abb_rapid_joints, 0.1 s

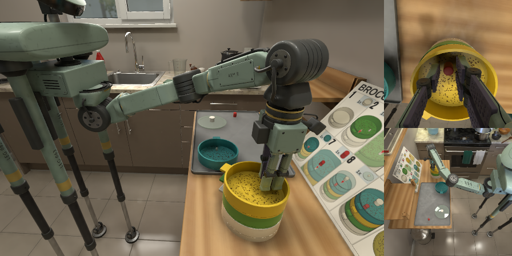R joints -10 107 77 60 -99 -109 111, 796 -229 113, 0 0 -100, 26 -96 0, 25. Torso joints 619. Base. Camera 694 -577 414, -17 86 -48, 98 19 -1
MoveAbsJ [-9.8,107.0,77.2,60.3,-99.0,-109.1,110.8], vmax, fine, tool0;
g_MoveTo 25.3;
Set_torso [618.8];
Set_base [0.0,0.0,0.0];

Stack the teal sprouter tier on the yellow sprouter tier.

MoveAbsJ [-9.6,107.2,77.1,60.1,-99.0,-109.3,110.9], vmax, fine, tool0;
g_MoveTo 26.5;
